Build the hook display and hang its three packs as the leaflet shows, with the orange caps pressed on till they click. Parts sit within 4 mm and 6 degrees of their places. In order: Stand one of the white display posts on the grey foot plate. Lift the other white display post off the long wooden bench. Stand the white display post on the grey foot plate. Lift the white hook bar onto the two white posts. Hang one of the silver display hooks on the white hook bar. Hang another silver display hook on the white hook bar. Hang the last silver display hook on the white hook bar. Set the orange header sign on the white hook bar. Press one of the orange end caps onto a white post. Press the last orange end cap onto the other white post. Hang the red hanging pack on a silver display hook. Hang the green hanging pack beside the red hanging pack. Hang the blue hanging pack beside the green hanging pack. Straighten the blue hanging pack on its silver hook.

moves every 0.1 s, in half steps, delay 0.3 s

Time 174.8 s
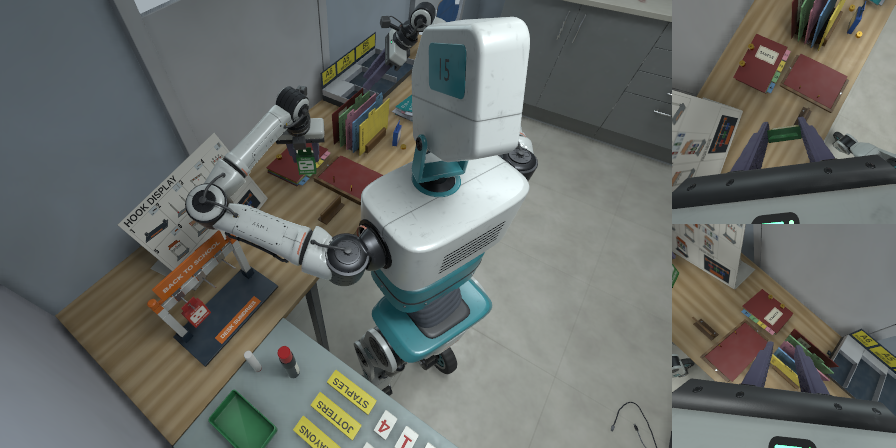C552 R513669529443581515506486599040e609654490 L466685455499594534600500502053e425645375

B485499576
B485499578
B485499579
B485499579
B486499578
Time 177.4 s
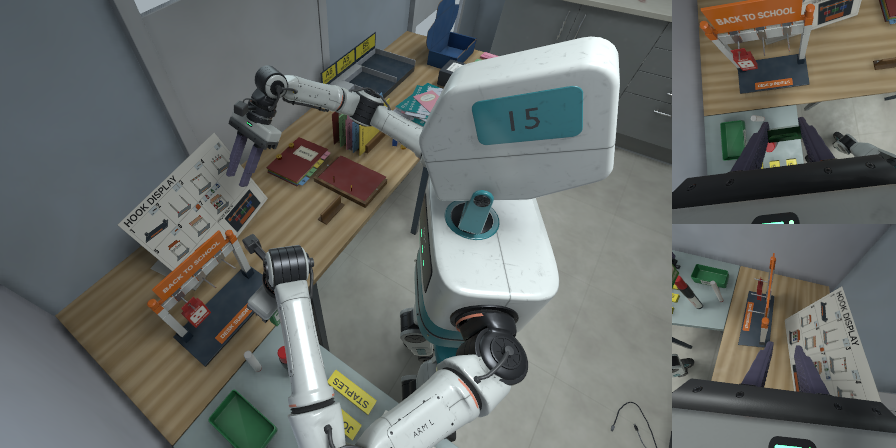C552 R425669421454581464425486565040e513654474 L455685340473594520559500581053e493645258

L441548526
L435554529
L434558531502502501500
L432558530
L432556530
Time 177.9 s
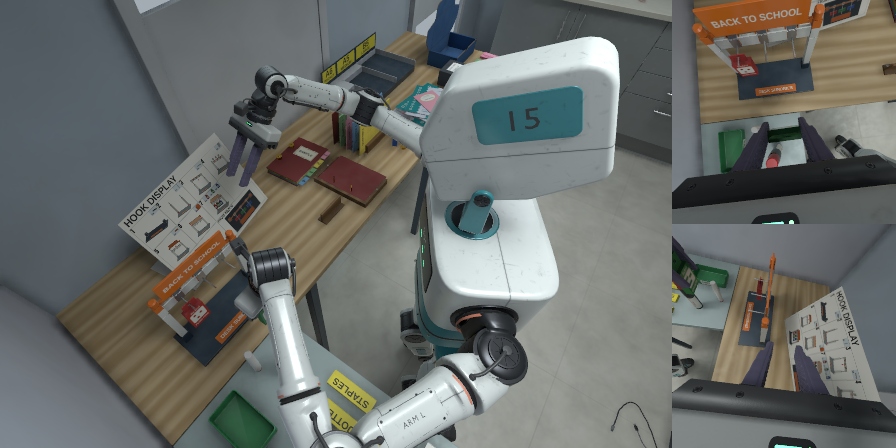C552 R425669421454581464425486565040e513654474 L443695345473594520559500581053e488650265

L432556530
L437552530
L441542530501502503500
L449530528
L458518525
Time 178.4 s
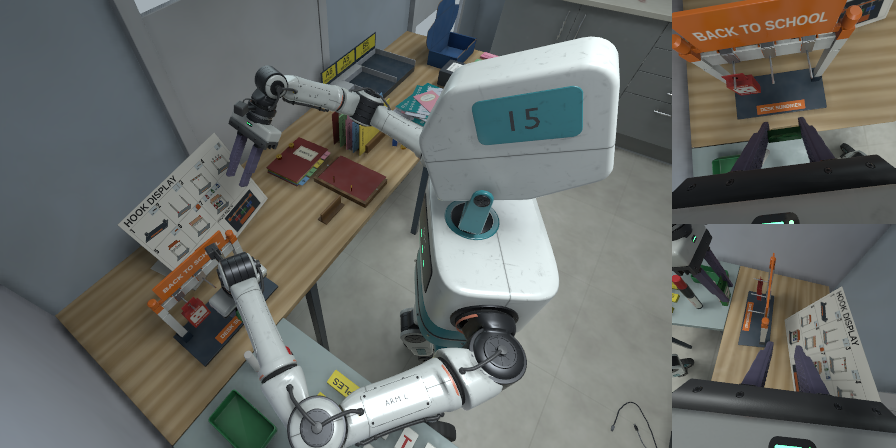C552 R425669421454581464425486565040e513654474 L424712353474594520559499580053e482658279

L466506523
L474500520
L482498513
L490498506
L496498503
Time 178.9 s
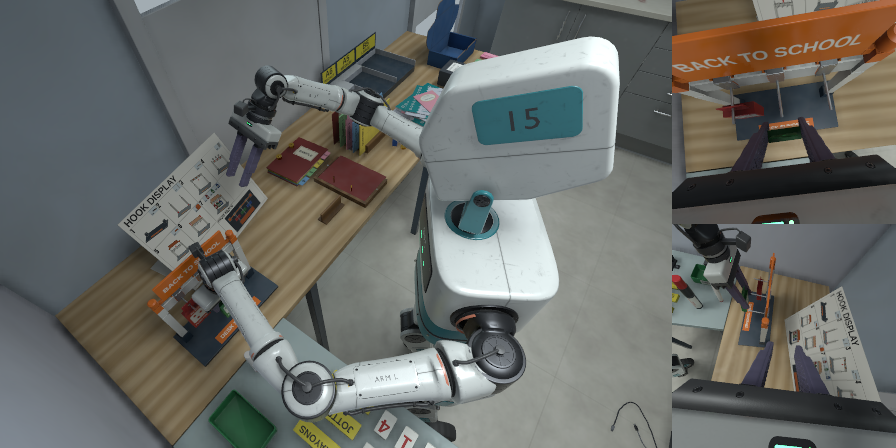C552 R425669421454581464425486565040e513654474 L412718361473594521560499580053e480660291

hold
hold
L497498501
L496498503
L498496504
L498496504
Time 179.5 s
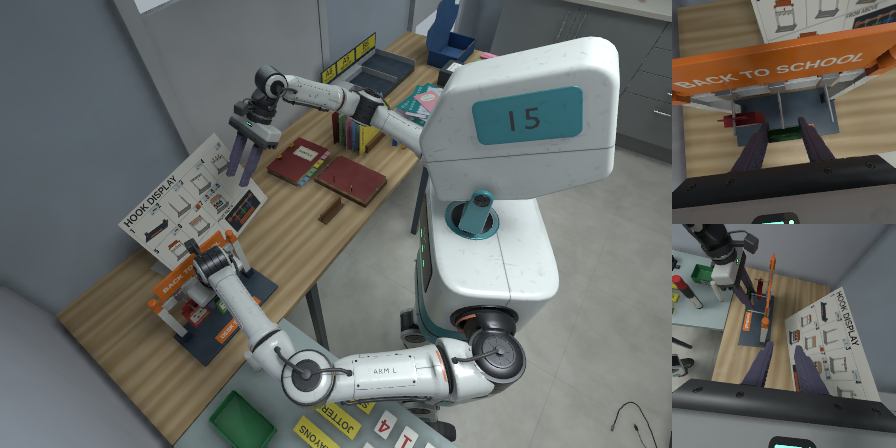C552 R425669421454581464425486565040e513654474 L410717362473594521560500580053e479660293

L495496504
L495498506
L493500505
L493502505
L493502505499498502500
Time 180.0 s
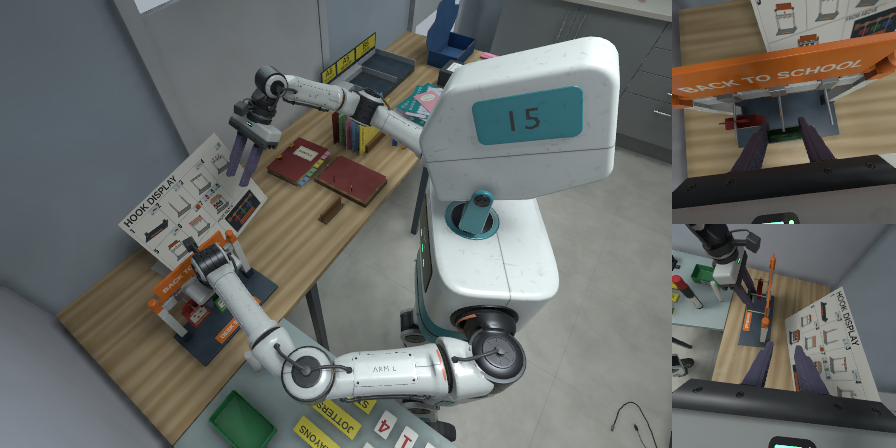C552 R425669421454581464425486565040e513654474 L409717363473594521560500580053e479659295

L492500507
L492500507
L493500505
L493500505
L492500507
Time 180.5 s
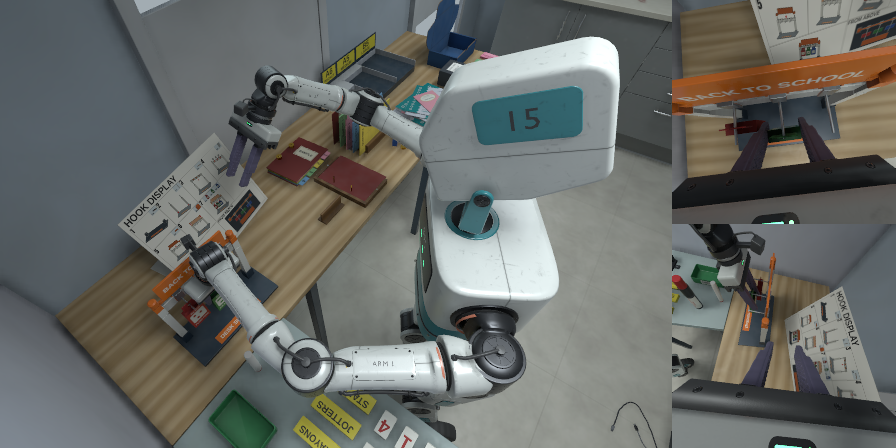C552 R425669421454581464425486565040e513654474 L407717365472594520560500580053e479659299

L492500507
L493500505
L493500505
L494502503
L494502503
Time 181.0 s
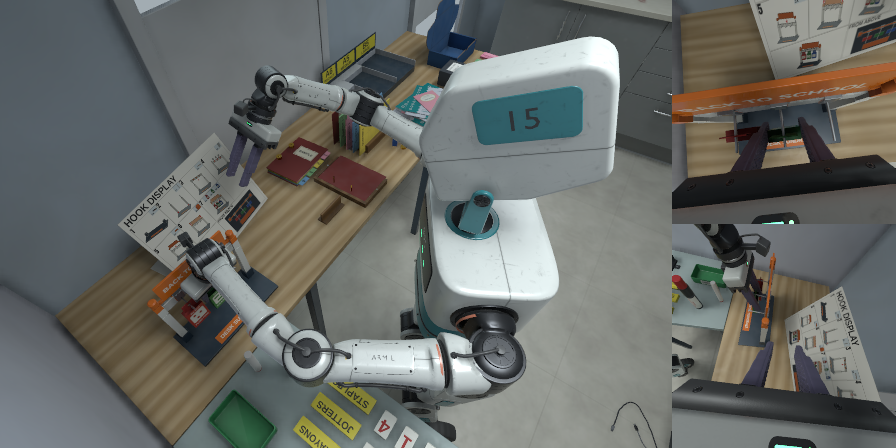C552 R425669421454581464425486565040e513654474 L405717366472594520559500580053e479659303

L495504504
hold
hold
hold
L500500500500500500507
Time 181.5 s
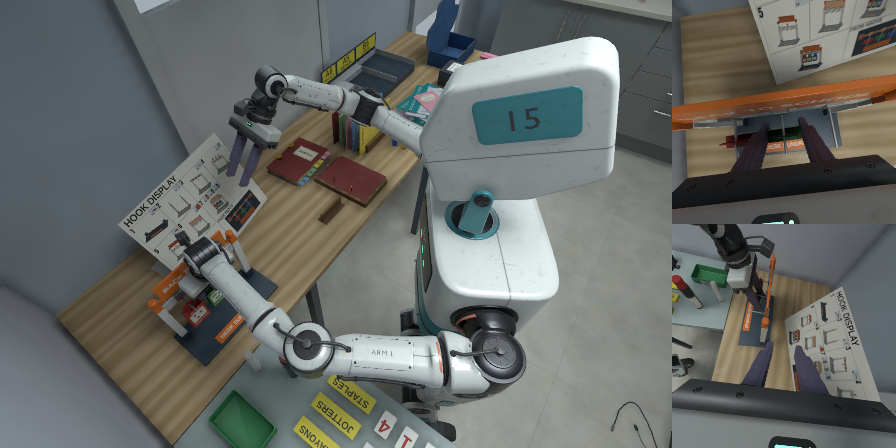C552 R425669421454581464425486565040e513654474 L403718368472594520560500580053e479659306

hold
L500500500
hold
hold
hold
R507502508500502500538 L505496496
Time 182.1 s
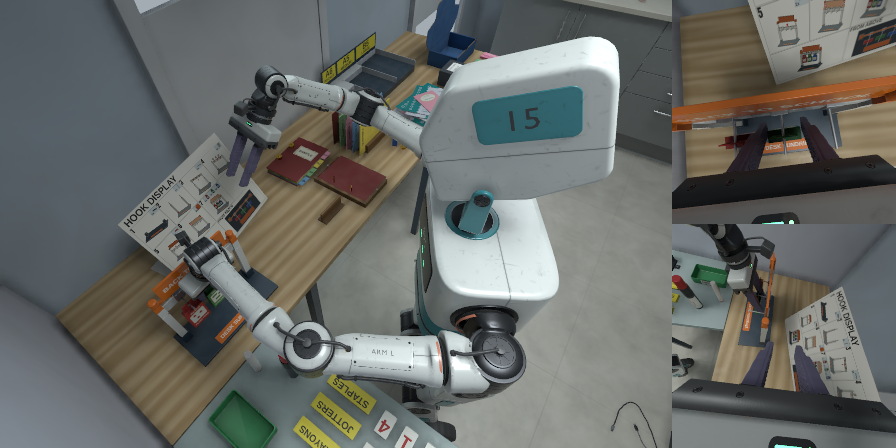C552 R425669421454581464425486565040e513654474 L403718368472594520560500580060e479659306

R518506518501506498500 L511494492
R534512534499510497500 L521488486
R549520548497512496500 L530482477
R561524561498516495500 L537478472
R568526569498520495500 L541476469
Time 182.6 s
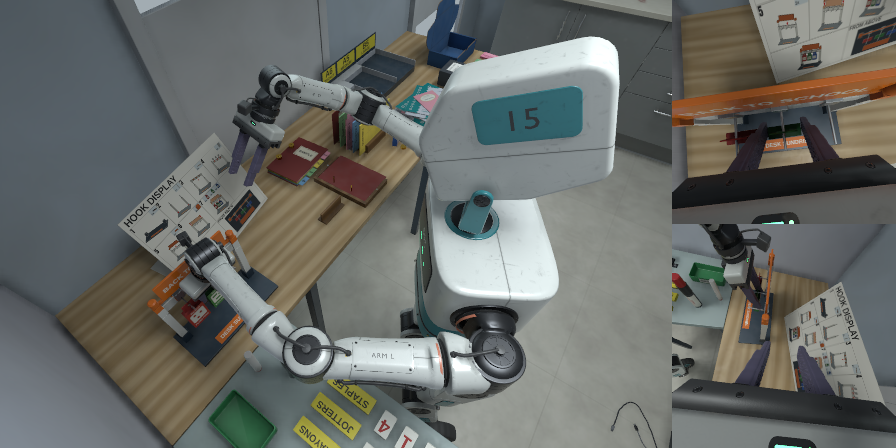C552 R429670426453581466428487568072e517655478 L406716366472594520560500580060e479659301

R570528573498520495500 L540474462498500499500
R570526573499520493500 L535476455
R569526572499520493500 L521480441496498503500
R570530570499520493500 L507482425495498506500
R571528571499520493500 L498484409491496509500
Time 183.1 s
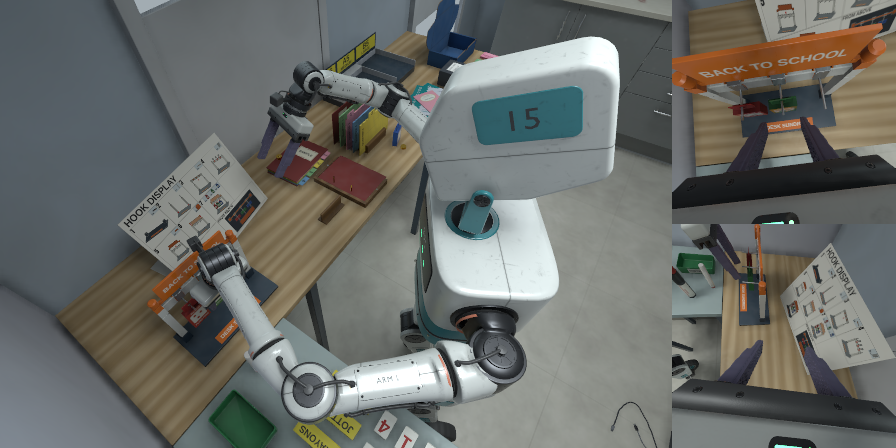C552 R447677445451583473441491580078e539660491 L416710356471594519559501580060e481656284

R570526573499520493500 L489484400490494511500
R570528573499518493500 L485486398490494511500
R571528571498518495500 L486486396490496511500e533490436
R571528571498520495500 L486484396492496512500e538488436
R571528571499520493500 L487484399492494512500e536496444
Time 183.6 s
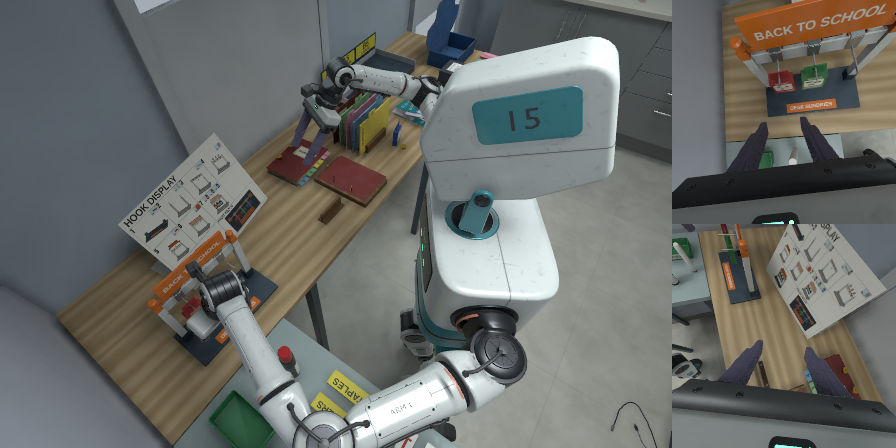C552 R467685465451585482457495590078e565659497 L415705330462592511555513582060e487654265

R570528573499520493500 L487488408490494511500e534502452
R570528573498520495500 L489488422491496509500e528500463
R571528571498520495500e573490477 L493492444495498506500e523498474
R573526572499520493500e565494475 L497494467496498503500
R572528574499520493500e559494474 L497498485497498501500
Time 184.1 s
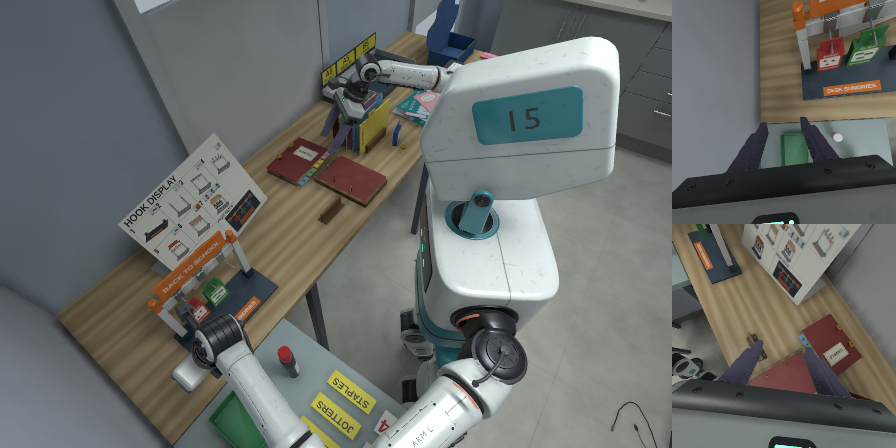C552 R487693485453587490475498597078e592654493 L412701304452588502550525583060e497653250

R570528573498520495500
R570528573498520495500
R573528572499520493500
R571526571501520494500
R570526573500522496500
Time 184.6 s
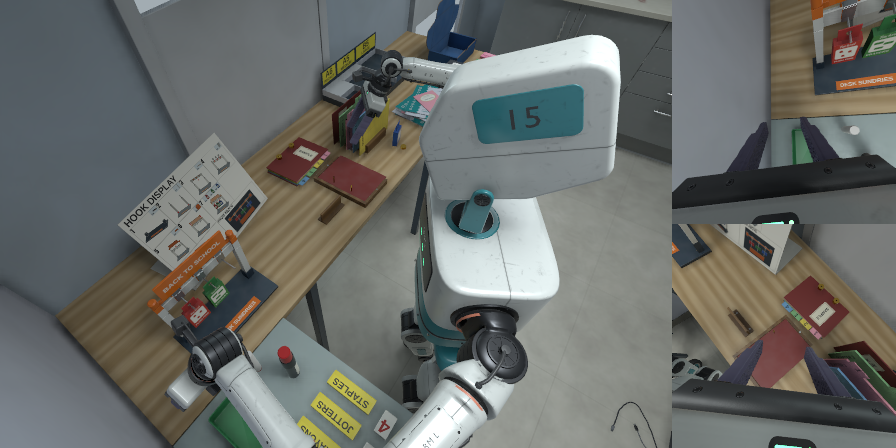C552 R507701505456590497495500600078e608652486 L411700299451587500548527583060e499652248

R573528572498522495500e525504482
R573528572499520493500
R570528573501520494500
R571526571501520494500
R574526570500520496500
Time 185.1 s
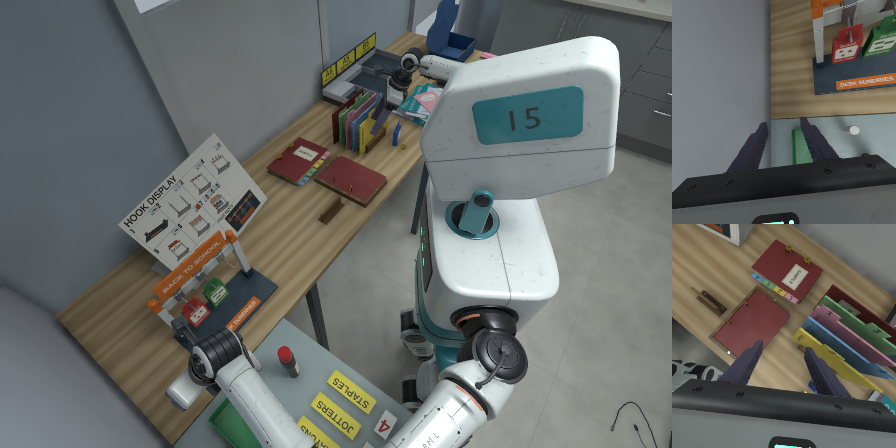C552 R527709526461592504515502599078e616651480 L411700299451587500548528583060e499653249

R571528571500520496500
R563532564500520496500e499508502
R551536554500516496500e495512506
R532538539502510496500e491510509
R515536523502506496500e495512504
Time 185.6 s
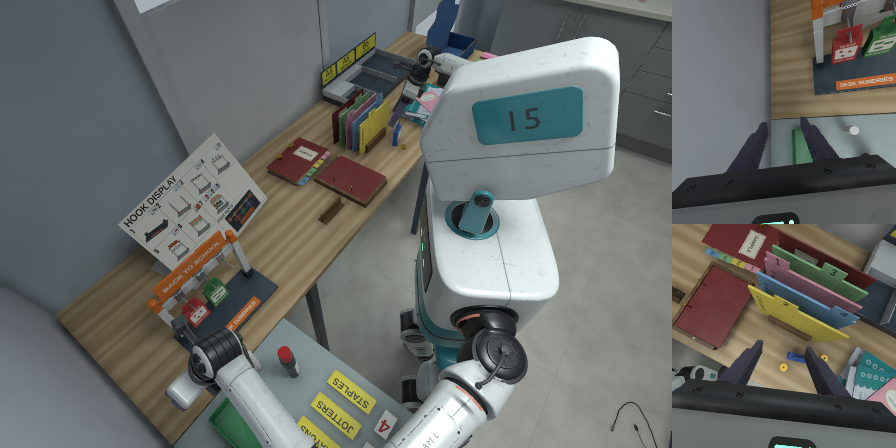C552 R547717545466593511533501594078e617652479 L411700300451587500548527583060e499653249

R505528512501504498500e495508504
R500518504
R500510500
R498502499
hold
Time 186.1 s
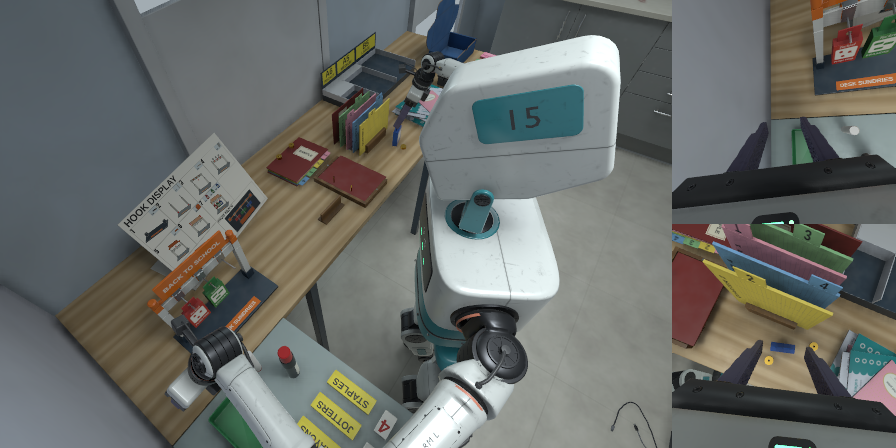C552 R552725551468594513539500592078e615654481 L411700299451587500548528583060e499653249

hold
hold
hold
R498498499
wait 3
R500506500
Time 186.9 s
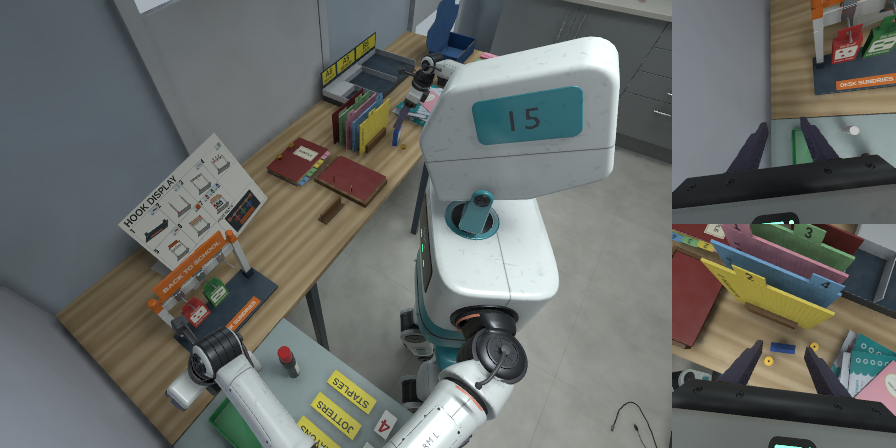C552 R551725551468594513539500592078e615654481 L411700300451587500548528583060e499653249

R497512501
R495520502
R494528503
R492536503502498501500
R492540503
R491538504
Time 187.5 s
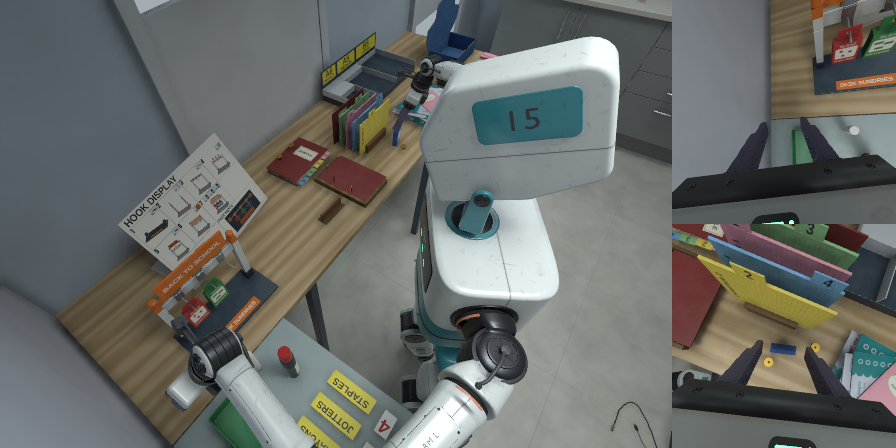C552 R551729551468594513538500592078e614655482 L411700300451587500548528583060e499653249

R491532504
R494524503
R497518501
R497512501
R497508501
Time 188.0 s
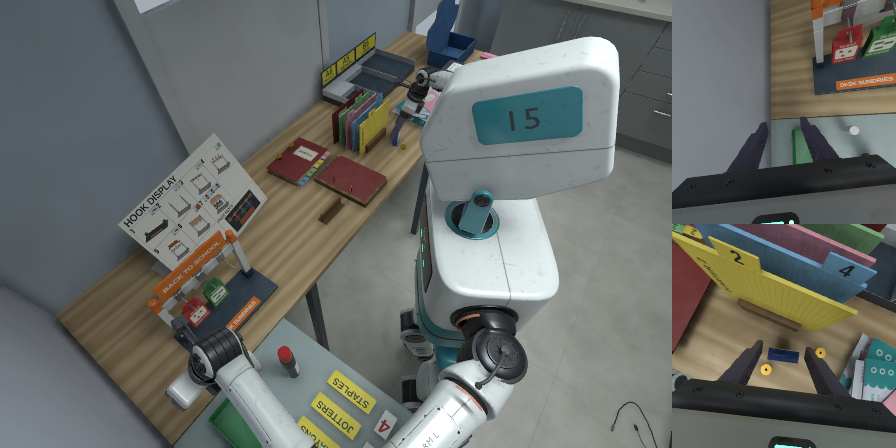C552 R548739552468594513538500593078e612658484 L411700300451587500548528583060e499653249

hold
hold
R500500500500500500473
hold
hold
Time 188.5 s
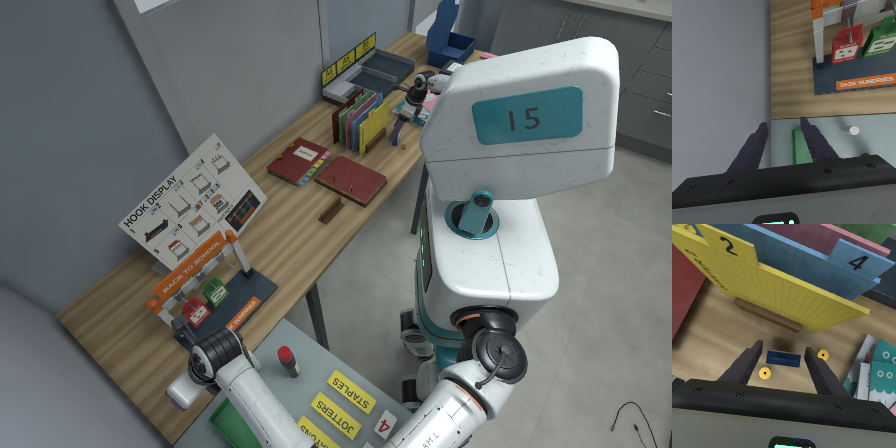C552 R548741552468594513538500593078e611658484 L411700300451587500548528583060e499653249

hold
hold
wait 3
R502492501e503506499
R500484500
R501470498
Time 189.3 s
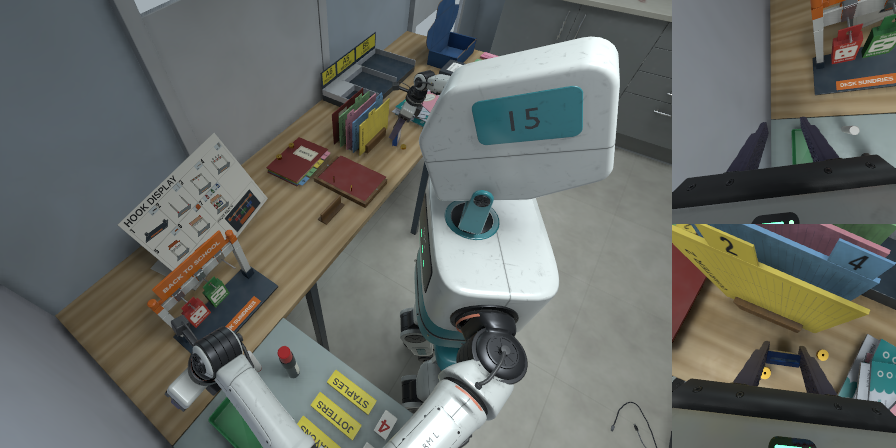C552 R548741553468594513538500593053e611658484 L411700300451587500548528583060e499653249

R497458496
R491454486
R481454472500502500500
R467460451
R455470434500502500500e516484486
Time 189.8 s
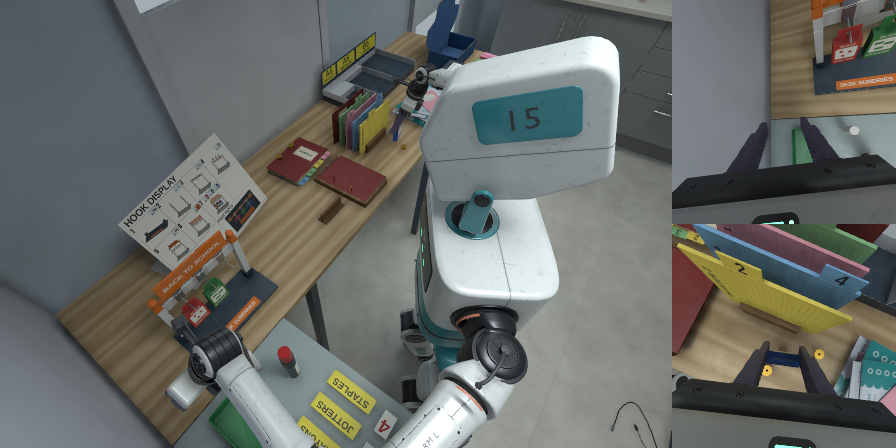C552 R547732551468594513538500593053e613656483 L411700300451587500548528583060e499653249

R448476423498504499500e513486489
R444478417498504499500e505486494
R443480414
R443480414499504502500
R441480413
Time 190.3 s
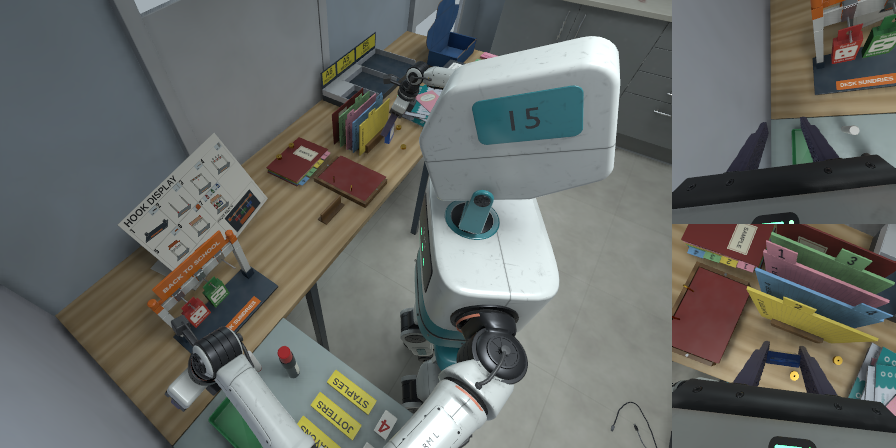C552 R536724535469594514540499591053e616652480 L411700300451587500548528583060e499653249

R441482413497504501500e482496513
R441486413e474504520
R441488413500502500500
R441494413500504500500
R442498411
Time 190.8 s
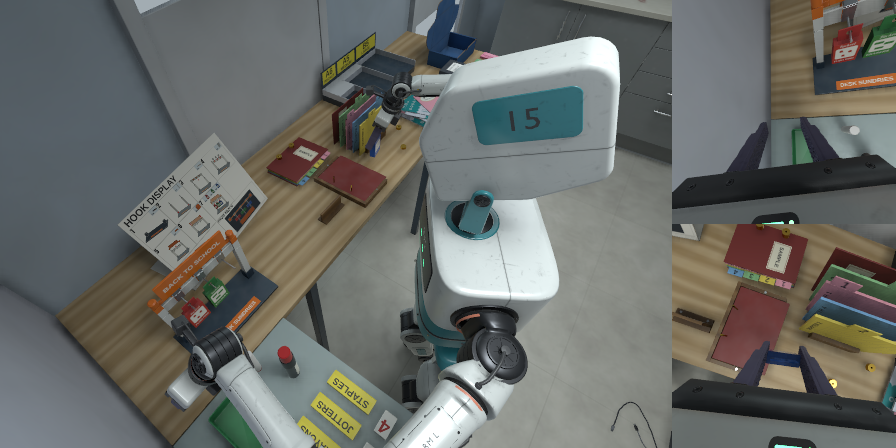C552 R518718508469594515544500590053e612648482 L411700300451587500548528583060e499652249

R441500411497504501500
R440500412
R441500413499504502500
R441500413
R441500411498504499500
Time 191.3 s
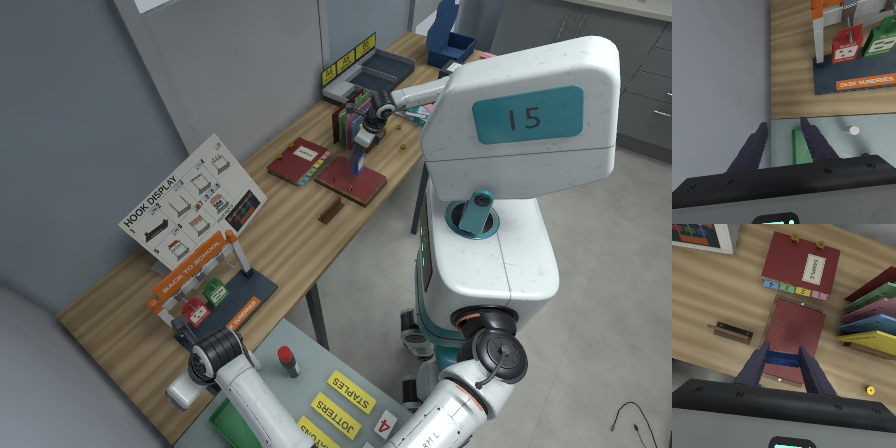C552 R502717484470594516547499589053e595651492 L411700300451587500548528583060e499652249

R441502413498504499500
R441500413
R441500411499502502500e370540486
R441500411499504502500
R440498412500504500500
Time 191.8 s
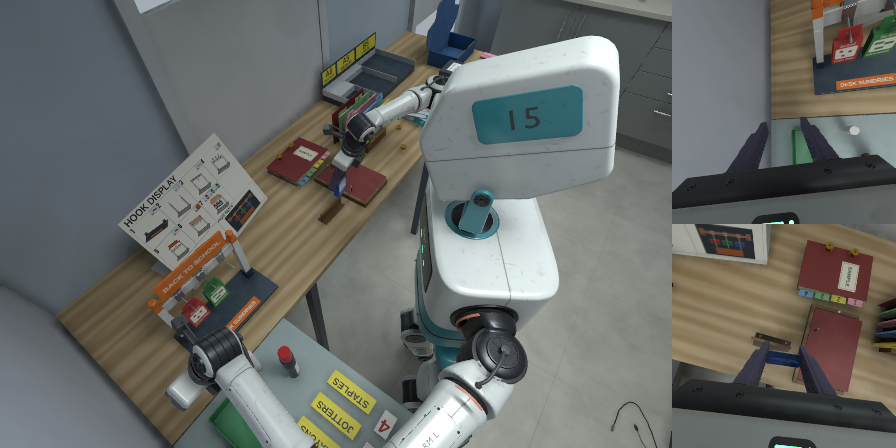C552 R486718459471594517549500587053e562663497 L411700300451587500548528583060e499652249

R442500411500504500500
R442502411
R441502411499502502500e401502435
R441500411e411482433
R442498411499502502500e418472428
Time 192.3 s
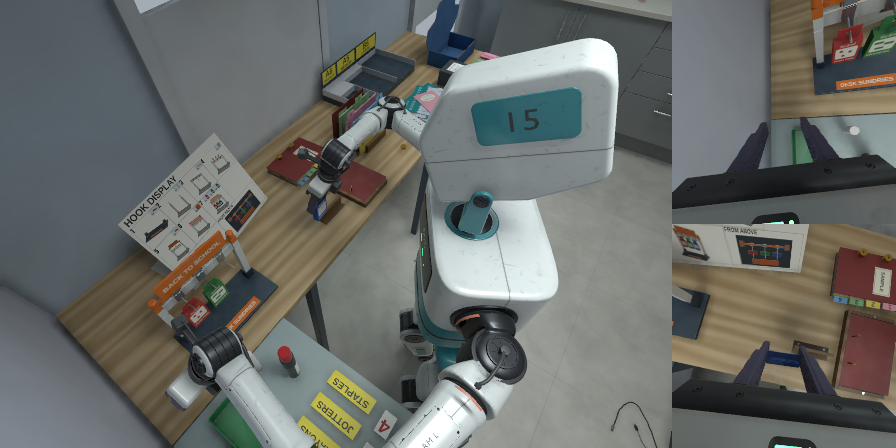C552 R469718434471594518553500585053e527670485 L411700300451587500548528583060e499653249

R442500411499504502500e425476423
R442500411
R442500411498502499500
R441500413498504499500
R441500413
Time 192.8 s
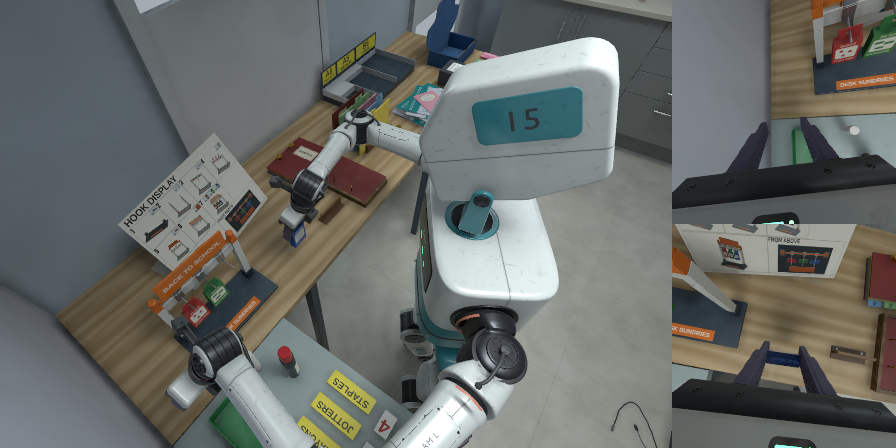C552 R453718409472594519556500583053e504665463 L411700299451587500548528583060e499653249

R441500411499502502500
R441500413499502502500
R443500419498502504500
R444500430498502504500
R448500453499502502500
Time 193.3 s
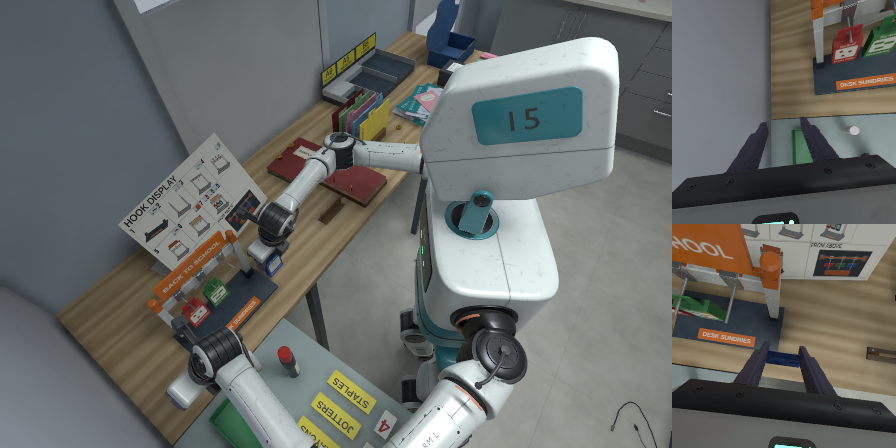C552 R437718385474594520559499581053e492664435 L411700300451587500548528583060e499653249

R453500478
R462500500
R470500514
R479500514
R488500510
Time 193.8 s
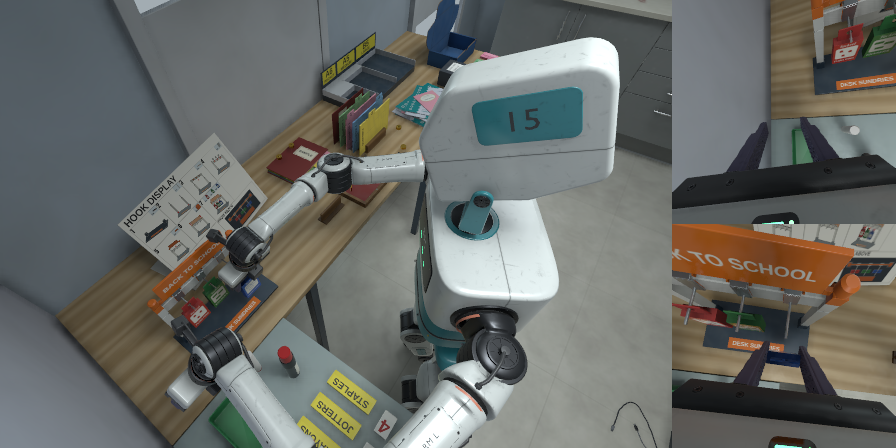C552 R423718374473594521560499580053e491661417 L411700299451587500548528583060e499653249

R494500503
hold
R500500500
hold
hold
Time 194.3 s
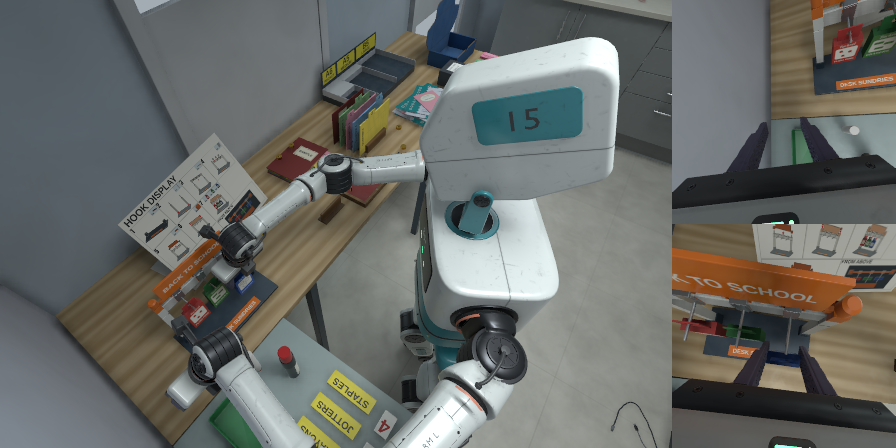C552 R420718376473594520560500580053e491661416 L411700300451587500548528583060e499653249

R504500497
R507500495
R514500489
R522500484
R525500482499500497500
R523500482497500494500
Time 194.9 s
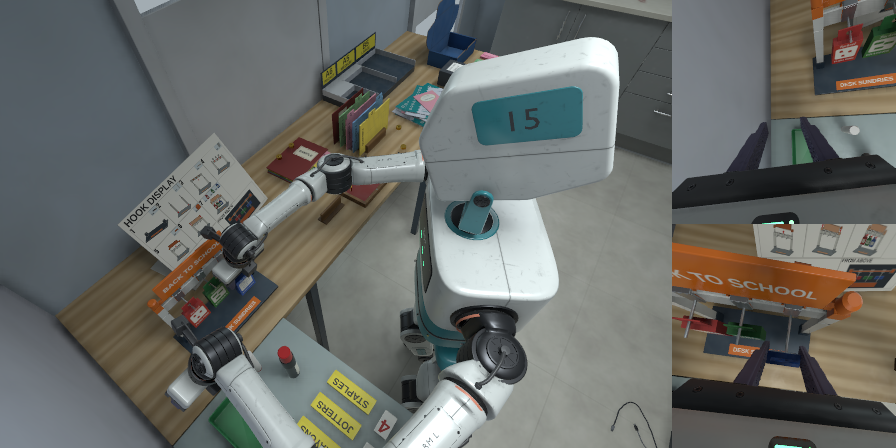C552 R421718375473594520560500580053e491661417 L411700299451587500548528583060e499653249

R515500488494500490500
R506502497492500489500
R493502505494500490500
R482500513497500494500
R478498516497500496500
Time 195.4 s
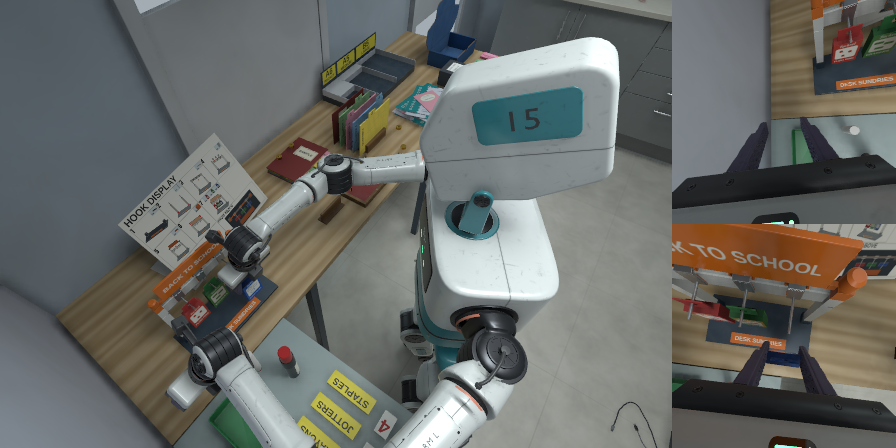C552 R427718371478596516560500580053e491662416 L411700299451587500548528583060e499653249

R478500516
R485500512
R490498506
R495498504501500503500
hold
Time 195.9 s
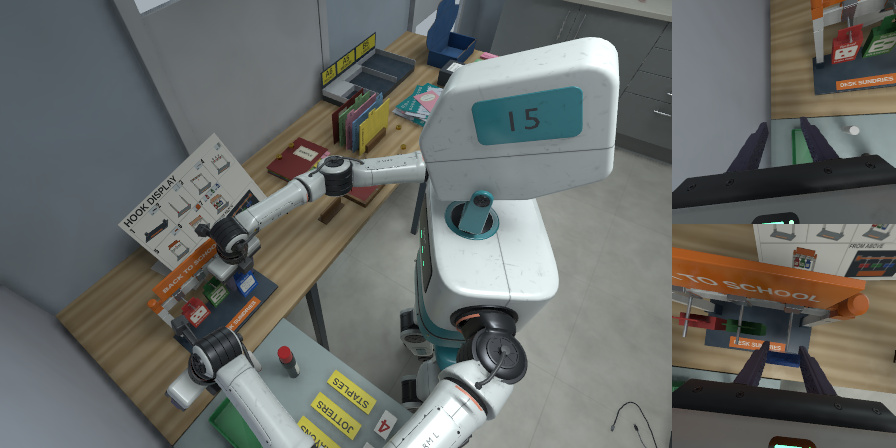C552 R422718375482597514560499580053e491661414 L411700300451587500548528583060e499653249

hold
hold
R502500496
R508500493
R515500488
R522500484
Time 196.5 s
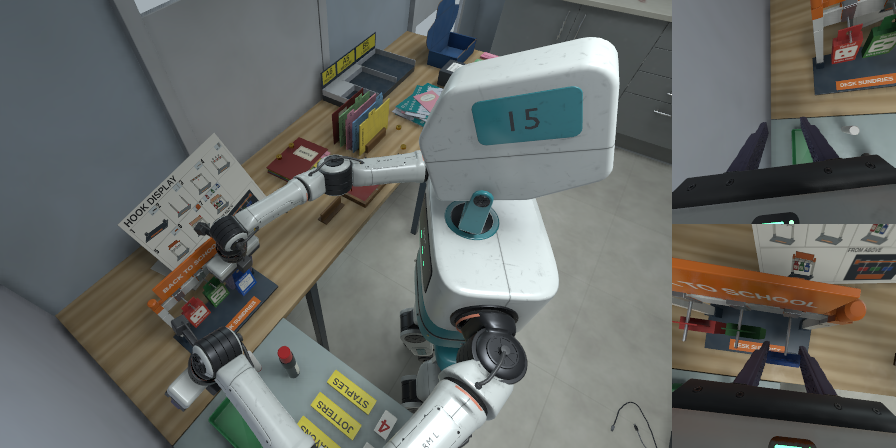C552 R421718376481597515560500580053e491660414 L411700300451587500548528583060e499653249

R524500483504500502500
R521500486506500505500
R509498491508500511500
R498498499511500514500
R486498509510500512500
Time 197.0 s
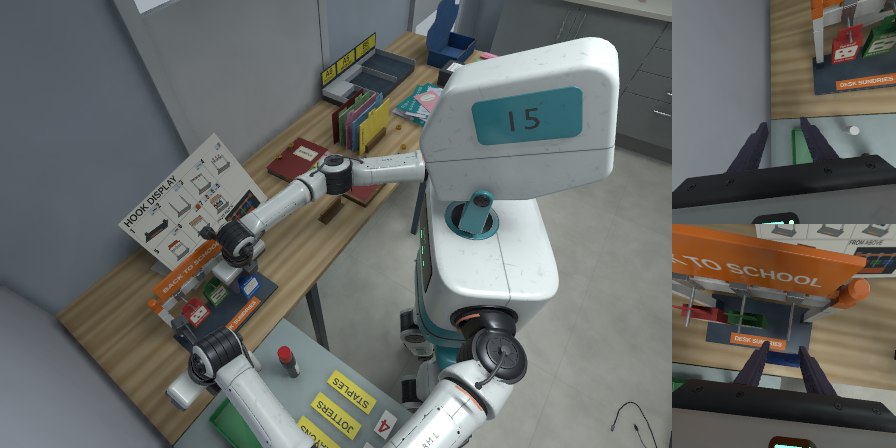C552 R426718372480597516560499580053e491661416 L411700300451587500548528583060e499653249

R478498516507500508500
R475500518
R477500518
R482500513
R489500508
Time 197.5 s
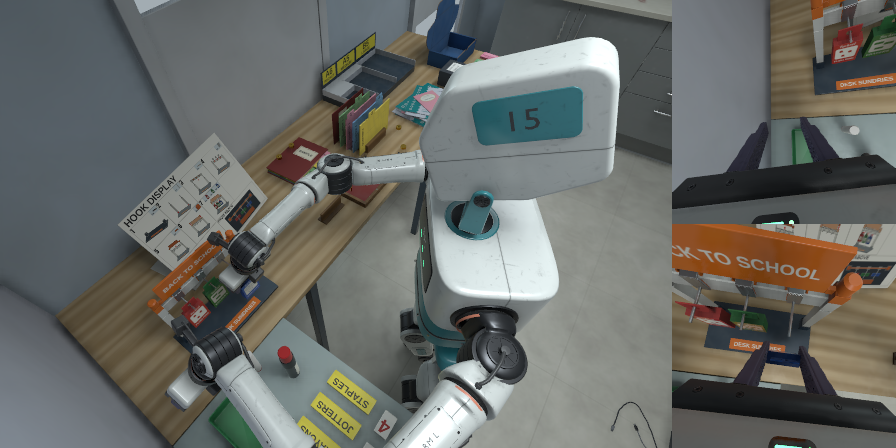C552 R424717373470593524560499580053e491661416 L411700299451587500548528583060e499653249

hold
hold
hold
R503498499
R507498495
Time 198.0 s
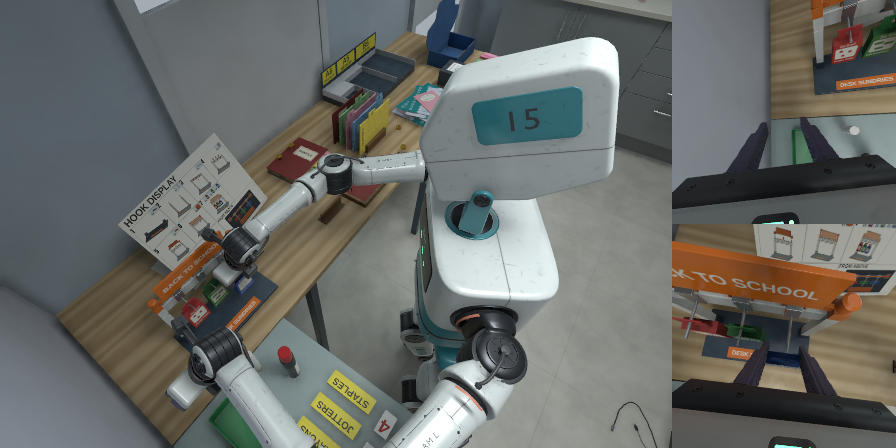C552 R420718376470592524560499580053e491661416 L411700300451587500548528583060e499653249

R514500489
R519500485
R522500484501500503500
R522500484504500505500
R514498491505500507500
R502496496505498507500
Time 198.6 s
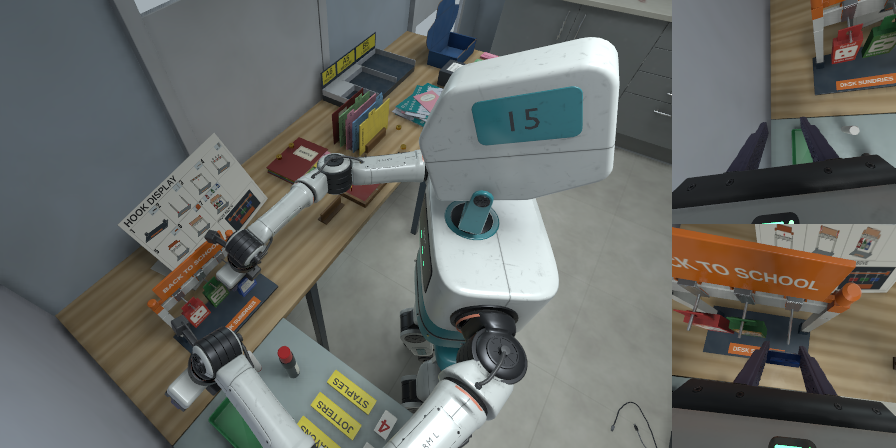C552 R424717373469592524560499580053e491661417 L411700300451587500548528583060e499653249

R488496510504500505500
R480498517503500504500
R477498518503500504500
R478498516
R483500511
